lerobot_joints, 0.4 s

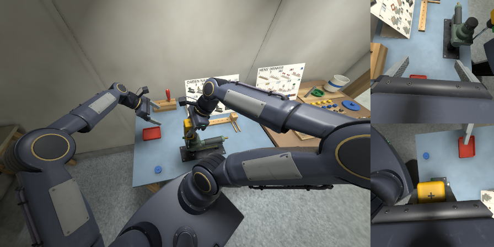R joints -1 -27 -14 128 -2 67 -74, 254 -256 1135, 20 36 -91, 87 -49 -1, 42. L joints -27 64 16 57 10 68 -85, 462 -226 1077, -32 -56 -76, -87 49 0, 110. Torso joints 585. Base. Head -41 53. Camera 27 -49 1590, 46 -39 -80, -65 -76 0
{"right_j1.pos": -0.6, "right_j2.pos": -26.6, "right_j3.pos": -13.8, "right_j4.pos": 128.0, "right_j5.pos": -2.3, "right_j6.pos": 67.0, "right_j7.pos": -74.3, "right_grip.pos": 38, "left_j1.pos": -27.3, "left_j2.pos": 63.6, "left_j3.pos": 15.6, "left_j4.pos": 56.6, "left_j5.pos": 10.4, "left_j6.pos": 67.6, "left_j7.pos": -85.4, "left_grip.pos": 100, "t1.pos": 584.6, "forward.pos": 0.0, "left.pos": 0.0, "turn_left.pos": 0.0, "pan.pos": -40.5, "tilt.pos": 53.0}

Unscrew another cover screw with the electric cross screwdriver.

{"right_j1.pos": -0.6, "right_j2.pos": -29.2, "right_j3.pos": -12.6, "right_j4.pos": 126.4, "right_j5.pos": -2.5, "right_j6.pos": 71.2, "right_j7.pos": -73.3, "right_grip.pos": 29, "left_j1.pos": -27.3, "left_j2.pos": 63.5, "left_j3.pos": 15.6, "left_j4.pos": 56.8, "left_j5.pos": 10.4, "left_j6.pos": 67.6, "left_j7.pos": -85.4, "left_grip.pos": 100, "t1.pos": 584.4, "forward.pos": 0.1, "left.pos": 0.0, "turn_left.pos": 0.0, "pan.pos": -40.5, "tilt.pos": 53.0}
